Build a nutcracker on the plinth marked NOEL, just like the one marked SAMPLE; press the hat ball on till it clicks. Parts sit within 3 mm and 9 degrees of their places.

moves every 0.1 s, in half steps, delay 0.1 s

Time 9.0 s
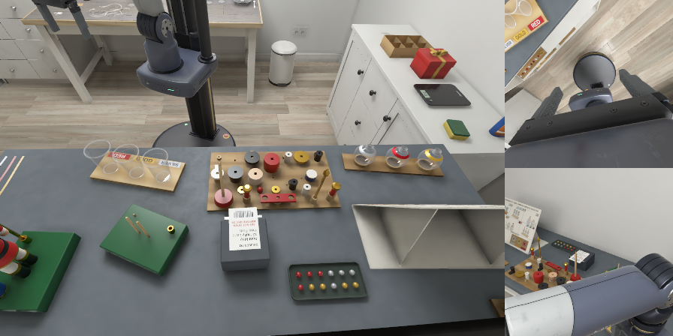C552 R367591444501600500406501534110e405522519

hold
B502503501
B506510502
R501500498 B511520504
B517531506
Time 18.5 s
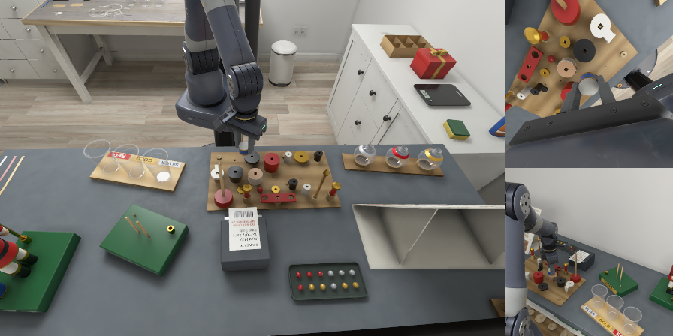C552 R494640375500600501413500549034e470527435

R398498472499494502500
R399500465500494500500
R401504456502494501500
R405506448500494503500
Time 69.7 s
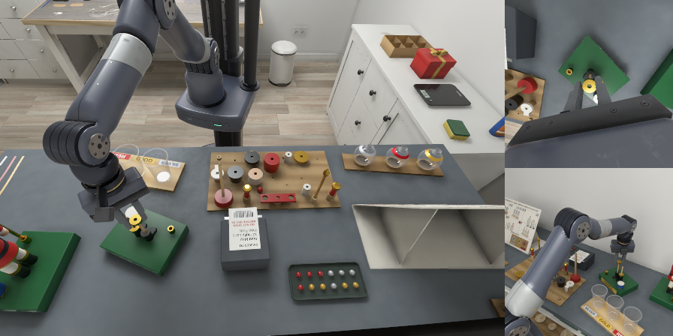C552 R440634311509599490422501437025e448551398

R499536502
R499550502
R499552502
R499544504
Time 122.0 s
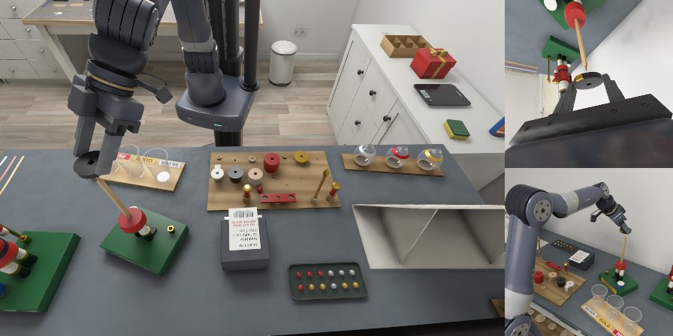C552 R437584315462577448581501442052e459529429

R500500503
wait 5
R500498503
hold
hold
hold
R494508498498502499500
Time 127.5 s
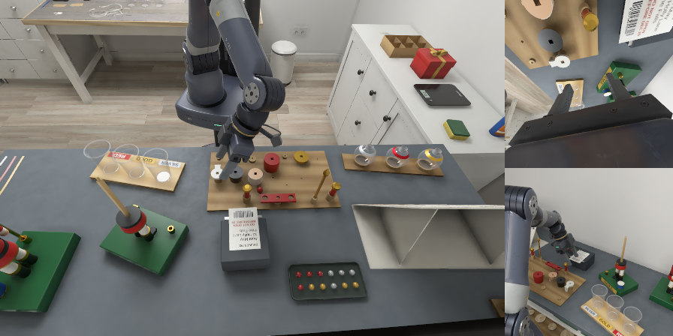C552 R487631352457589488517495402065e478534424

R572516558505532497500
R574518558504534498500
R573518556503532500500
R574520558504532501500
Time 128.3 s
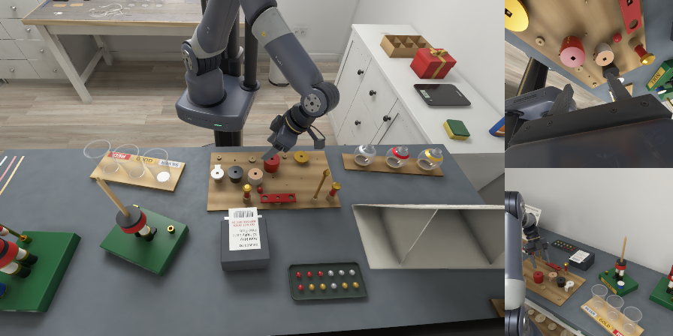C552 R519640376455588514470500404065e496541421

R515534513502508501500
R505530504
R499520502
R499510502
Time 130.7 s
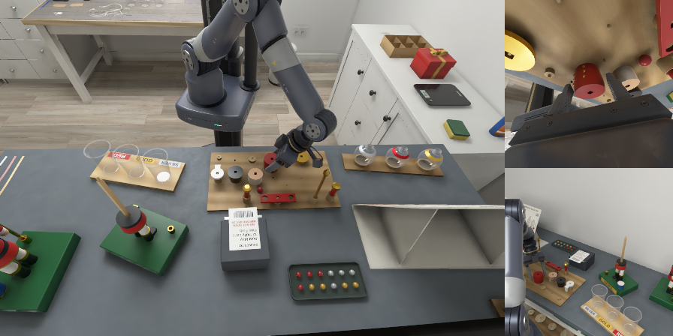C552 R522659379456588517464500407060e504551415

R497500500500500500460
R497498500500500500490
R497488500500500500490
R497472500500500500490
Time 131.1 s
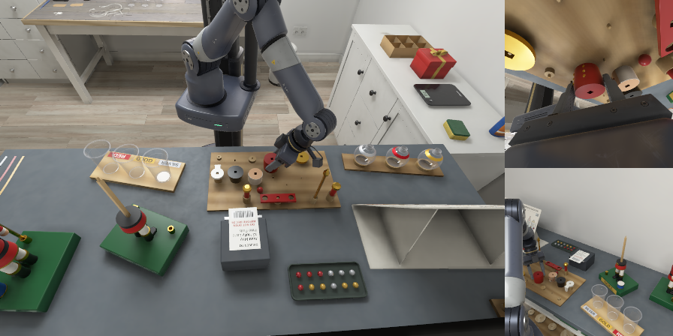C552 R522659379456588517464500407054e504551415

R490450494501496498500
R477432483500492497500
R459426471500486497500
R443426459500480497500
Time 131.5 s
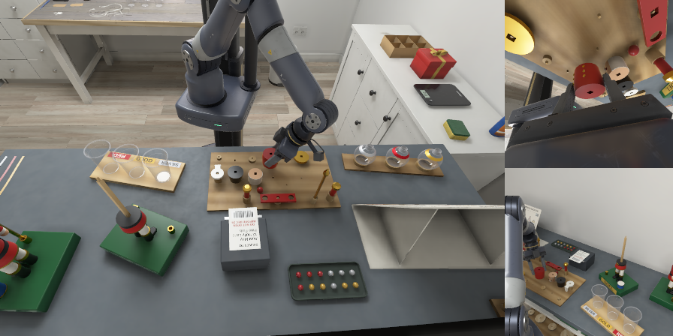C552 R520649377457589516467501406054e500546418

R434432455500478497500
R432434453500478497500
R432434450500476497500
R430436449498476499500
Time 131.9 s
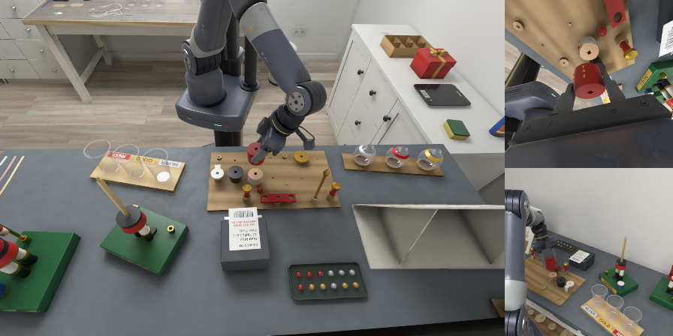C552 R507634367457590509483502402054e489538421

R429436451498476499500
R431438452498476499500
R430436449498476499500
R432438450498476499500
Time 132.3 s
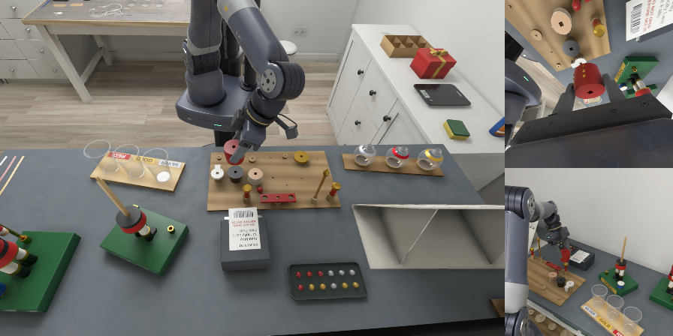C552 R492620356458591501501501400054e479534424

R429438451497476500500
R429438451499476502500
R428438449499474502500
R429440451499476502500
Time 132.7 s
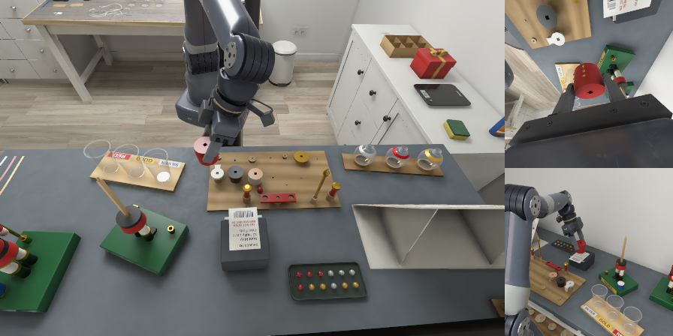C552 R476607344460591493520501402054e472532426

R429438451497476503500
R432440450497476503500
R429438448497474503500
R429440451497476503500
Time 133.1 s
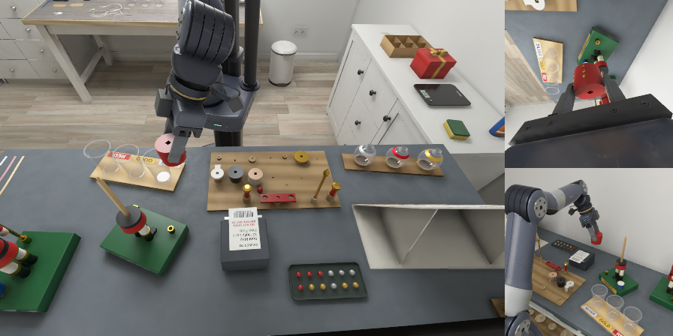C552 R461594333461591484538500407054e467531425

R429442451496476505500
R432446453496476505500
R437452457498478506500
R447462463499482504500
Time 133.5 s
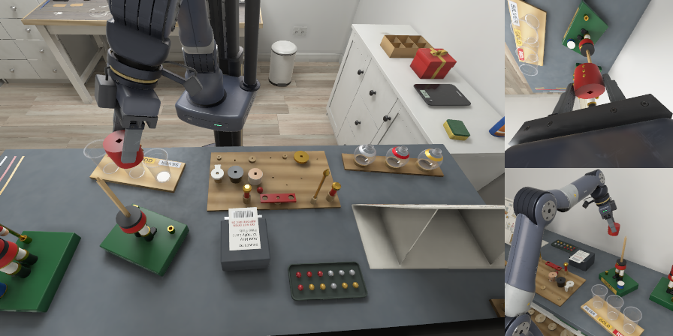C552 R446581321463590475554499416054e462533420

R464484475497488503500
R478502486497492503500
R488512495
R497514500
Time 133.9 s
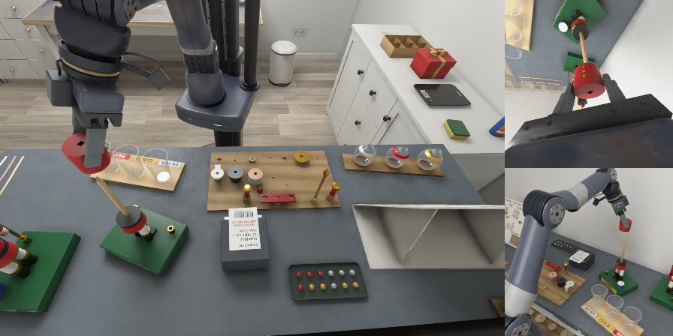C552 R438577315463588471563500422054e459535417

R500508503
R500504503
hold
hold
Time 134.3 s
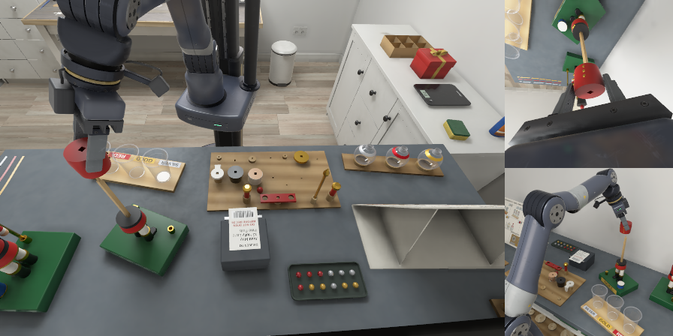C552 R437580315463588470563500422054e459535417

hold
R493506499500498500500
R488516495500496500500
R488522495
R494524500498498499500
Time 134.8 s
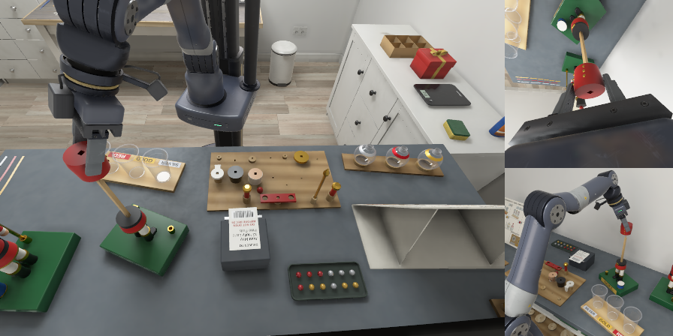C552 R436582314464588470564500423054e458536416

R499522502
R499520502
R499526502
R497534503
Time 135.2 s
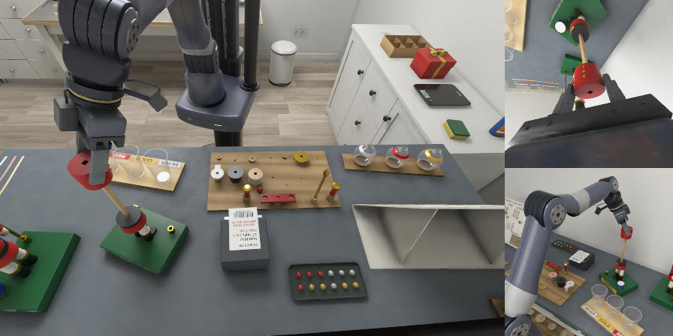C552 R435588313464588469565500424054e458536416

R499548504
R500564503
R500570503
R499570502
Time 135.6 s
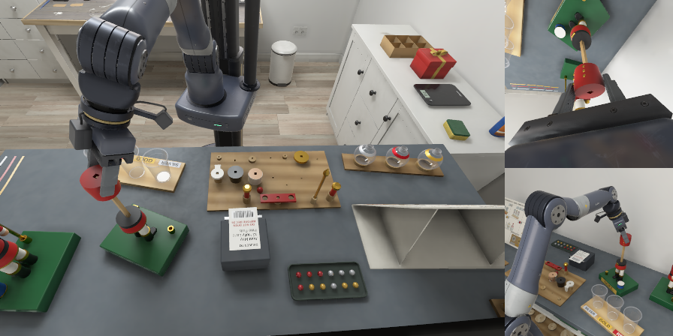C552 R435598313464588469565500424054e458536416

R499568502
R499570504
R499564504
R500554503
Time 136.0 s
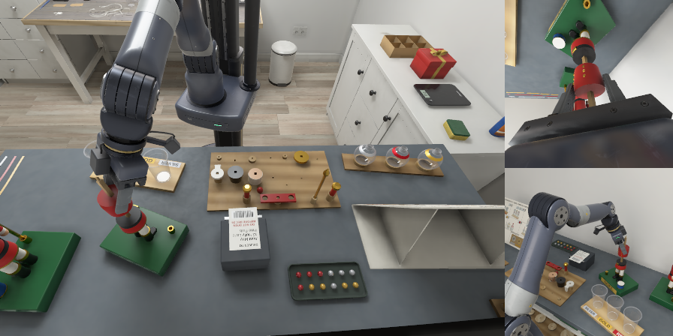C552 R435614313464588469565500424054e458538413

R499536502
R500522503
hold
R499502502
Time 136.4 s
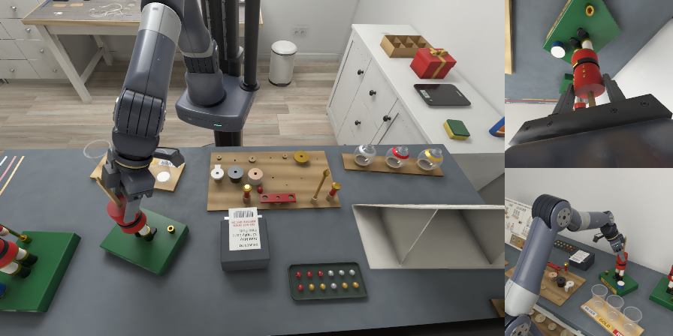C552 R435623313464588469565500424054e458540410

hold
hold
R499502504500500500510
R499502504500500500507
hold
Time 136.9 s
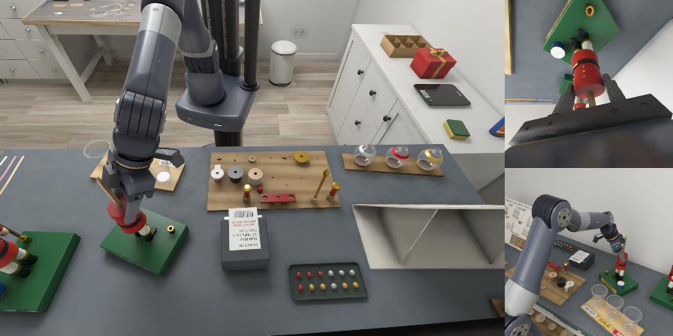C552 R435623313464588469565499424054e458540410

R499498502
R499496502
R499484502
R502470504
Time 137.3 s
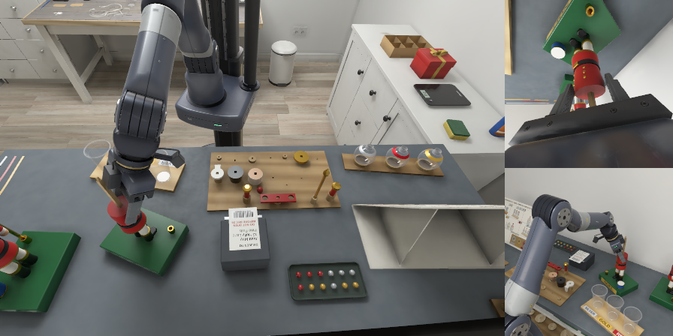C552 R435623313464588469565500424061e458539410

R516456509500502497500
R537450513498506493500
R567470523496510489500
R591502532497514485500
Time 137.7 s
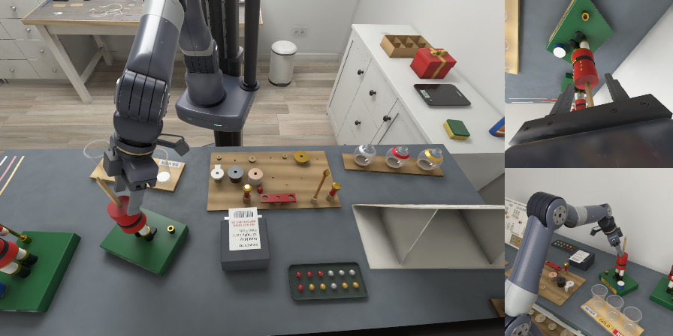C552 R441615315466589469562497422061e459537414

R599520534496516483500
R601526535496516483500
R601528535497514482500
R599530534497514482500
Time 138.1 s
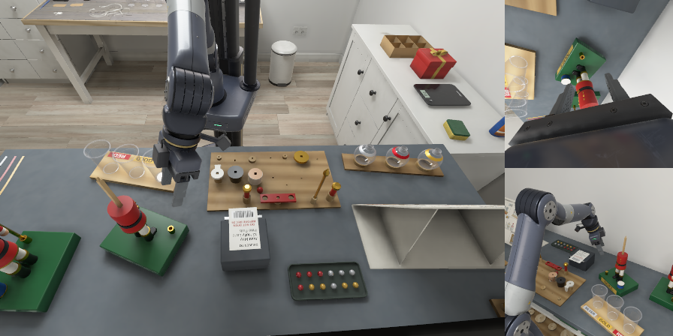C552 R463619323473592470552487415061e465535418

R598532533497516482500
R598534536497516482500
R598534536499516483500
R599534534499516483500
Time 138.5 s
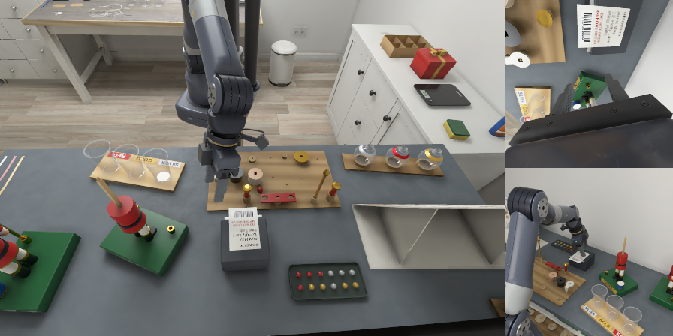C552 R486627330482594471539479410061e472535420

R598534533500516482500
R597536534500516482500
R595536533499516483500
R598538533499514483500
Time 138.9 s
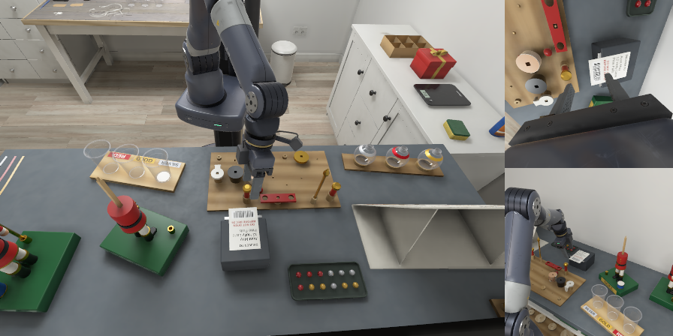C552 R508635337490595472524475406061e479536420

R594538532501514483500
R591538532501514483500
R580538529500514484500
R564536523500510487500
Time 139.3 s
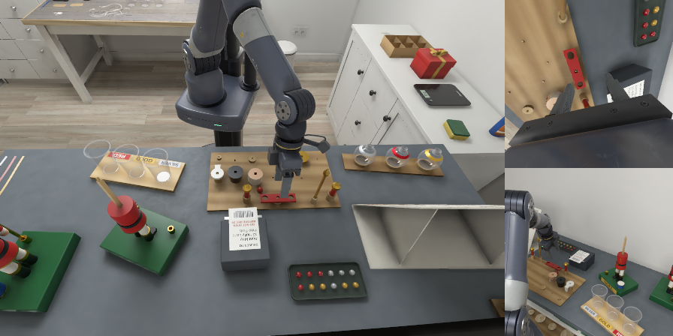C552 R528643344498596473510473404061e488540418

R538536514501506493500
R515536507
R503528503
R499518502
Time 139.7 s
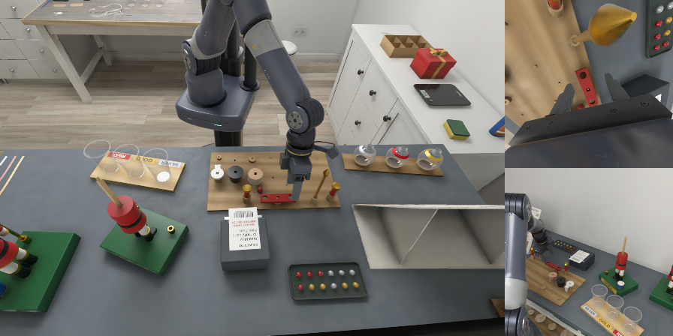C552 R536652346501596473505473404061e494544416

R499510502
R499506502
hold
hold
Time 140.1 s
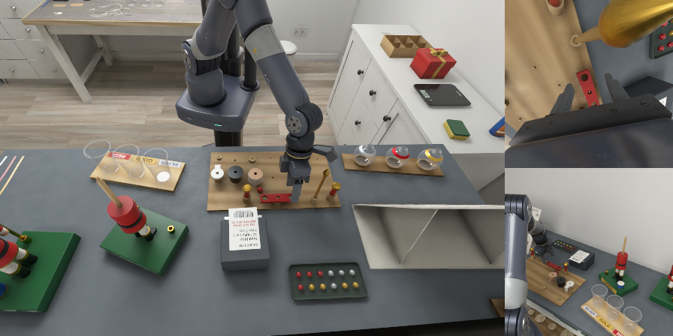C552 R536654346501596473505473404061e495545415

hold
R497504503498500499481
R497512503
R497518503
R497520503
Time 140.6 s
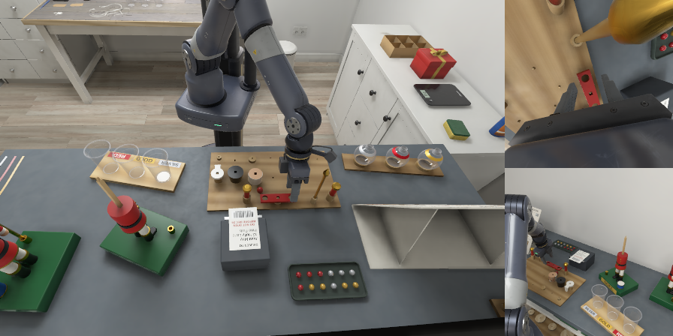C552 R536656346501596473505473404045e495545415

R499524502
R500526500
R498520499
R498512499
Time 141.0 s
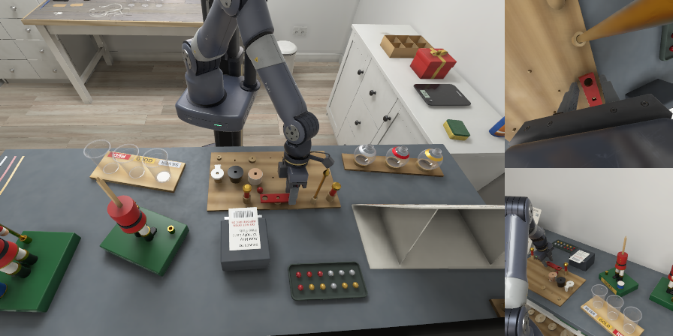C552 R536662346501596473505473404042e497548413

hold
hold
hold
R499498502500502500460
hold
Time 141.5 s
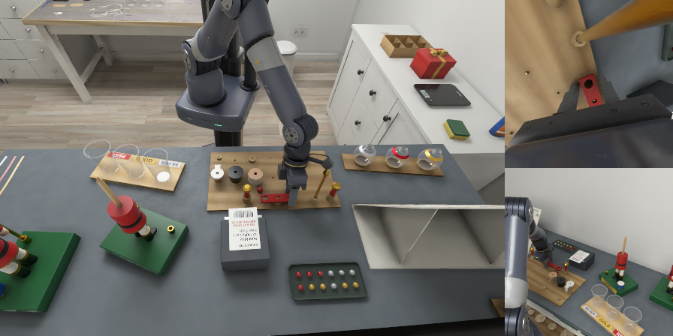C552 R536663346501596473505473404042e497549412

hold
hold
hold
hold
R499492502
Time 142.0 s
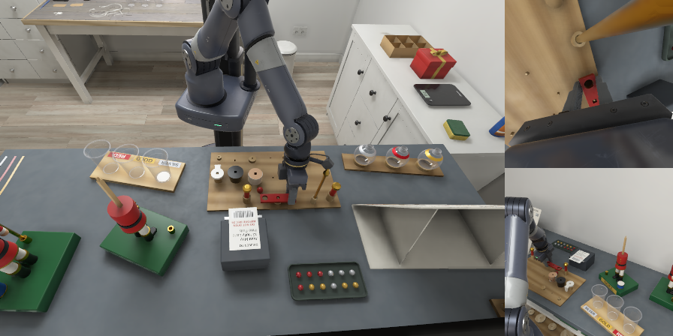C552 R536663346501596473504473404028e497549412

R499480502
R499456502
R497430500
R483414496
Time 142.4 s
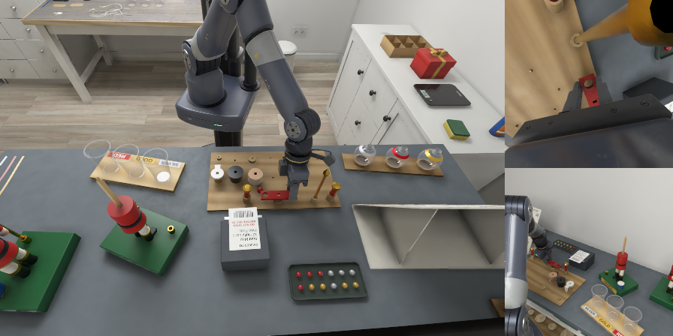C552 R536656346501596473504473404028e496547414

R458414485502504501500
R438420477503508500500
R427424472500510500500
R421430473500510500500
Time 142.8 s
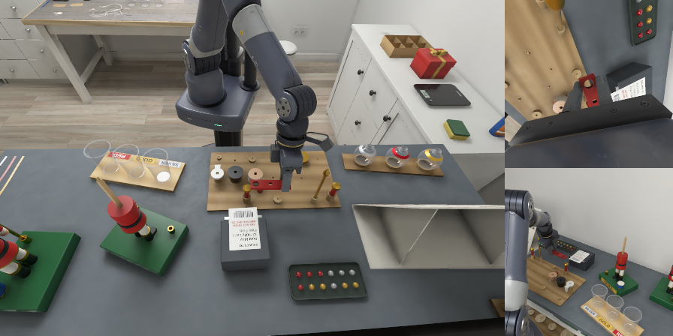C552 R526638342501596474501474404028e488539419

R418432470500512500500
R418436470500512500500
R418438470500510503500
R416438469500510503500
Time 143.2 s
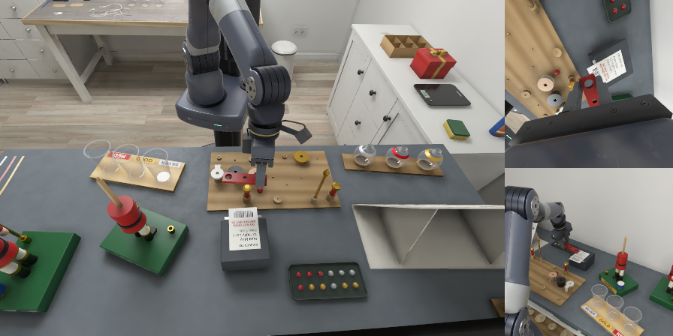C552 R508623335499596474493474404028e478535422

R416438469500512500500
R414438469500512500500
R414438469499510502500
R416438469499510502500
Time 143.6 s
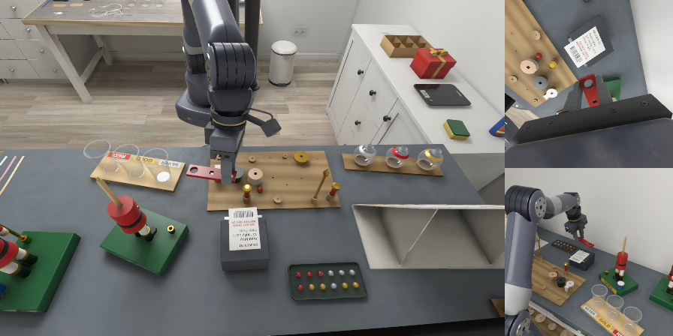C552 R490610328496597474485474405028e471533423

R416440469500512500500
R414440469500512500500
R412440468499512502500
R414442469499512502500
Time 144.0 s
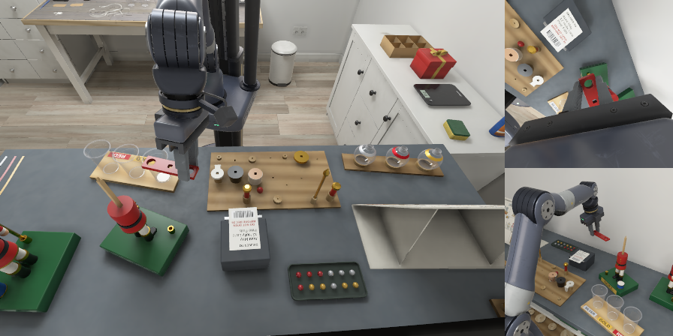C552 R472597321494596474477474406028e465533420

R414444469499512502500
R420450471500510500500
R430456475498508499500
R446474480497508500500
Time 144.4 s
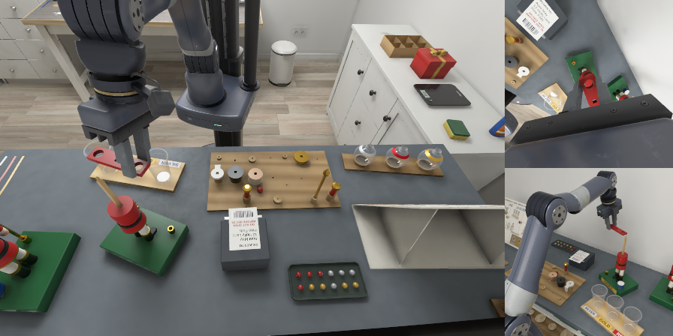C552 R454585314492596475469474409028e459537414

R461494488499506502500
R477506493
R491514498
R499512502
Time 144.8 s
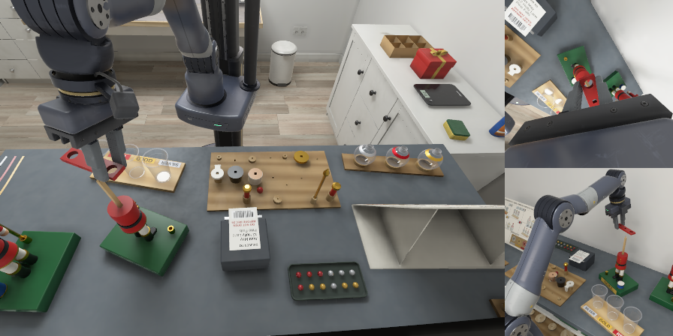C552 R446584311491596475467473410028e456540410

R499508504
hold
hold
hold
R493506499
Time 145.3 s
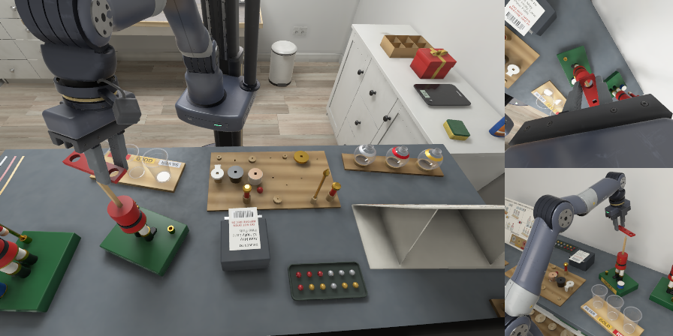C552 R446586311491596474467473410028e456540410

R487516497
R488522498
R494522500
R497520503
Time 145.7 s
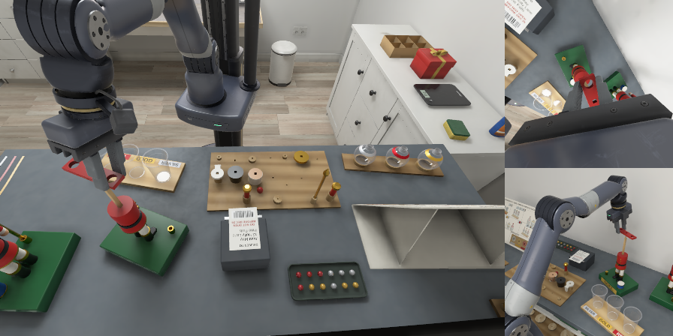C552 R444590310491596475467473410028e455540409

R499520504
R500522503
R500526503
R500542503
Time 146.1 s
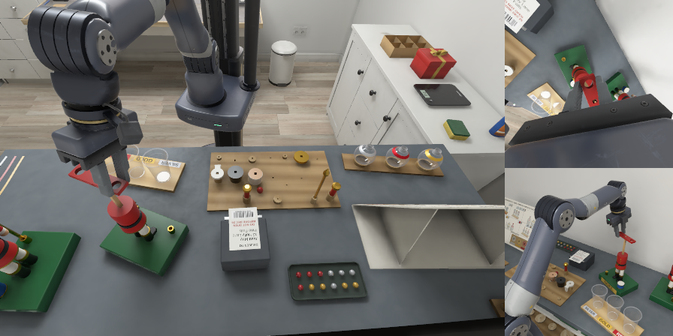C552 R444596310491596474467473410028e455540410

R499556502
R499564502
R499564504
R499558504
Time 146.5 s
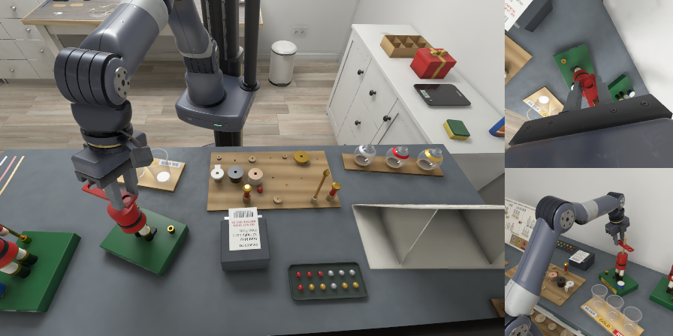C552 R444610310491596475467473410028e455541409

R499548502
R499534502
R500520503
R500506503
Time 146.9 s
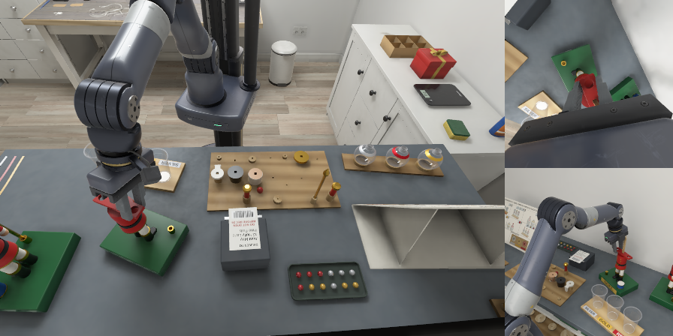C552 R444618310491596474466473410028e455542408

hold
hold
R499500504501502498524
hold
R499502502
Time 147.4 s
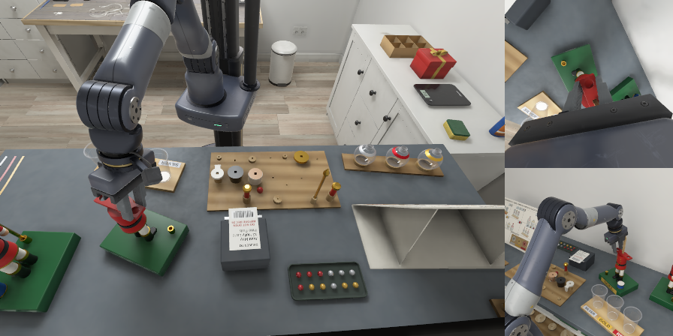C552 R444618310491596475466473410028e455542407

hold
hold
hold
R500490503
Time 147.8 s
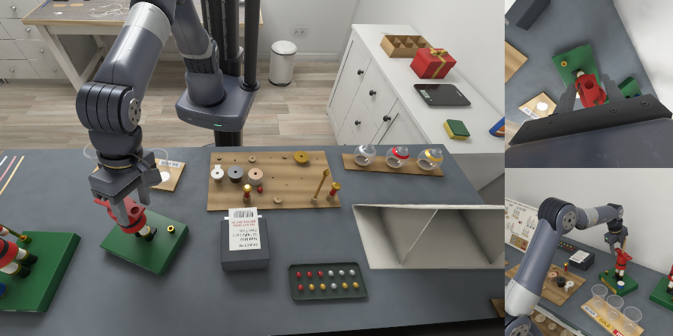C552 R444619310491596475466473410052e455542407

R500476503
R502460507497506497500
R505444512496520492500
R510442522496534486500
